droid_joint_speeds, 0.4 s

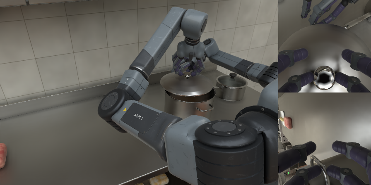R joints 65 23 -40 29 -79 94 -97, 791 -141 163, -6 83 -55, 4 -55 -83, 25, tips 22 -22 176, 22 22 176, -22 12 173, -22 -15 174. L joints 72 17 -52 91 -123 99 -64, 642 -98 288, 37 -22 -90, -52 -85 -1, 55, tips 22 37 176, 22 -37 176, -22 -27 175, -22 27 175. Torso joints 710. Camera -105 462 699, 80 -33 -50, -40 -92 -2

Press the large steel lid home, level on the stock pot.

[0.00, 0.00, 0.00, 0.00, 0.00, 0.00, 0.00, 0.83, 0.000, 0.000, 0.000, 0.000, 0.000, 0.000, 0.000, 0.000, 0.000, 0.000, 0.000, 0.000, 0.02, -0.09, -0.05, -0.05, -0.03, -0.02, 0.06, 0.64, 0.000, 0.000, 0.000, 0.000, 0.000, 0.000, 0.000, 0.000, 0.000, 0.000, 0.000, 0.000, 0.000]
